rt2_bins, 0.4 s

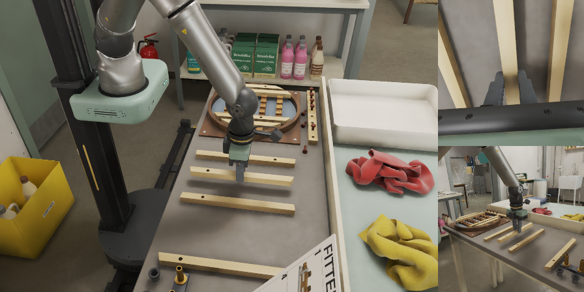R 466 -268 44, 0 0 -100, 0 -100 0, 20. Base. Camera 545 -972 703, -15 77 -62, 98 17 -2

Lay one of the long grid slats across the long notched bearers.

0 128 191 160 120 128 129 255 128 128 128
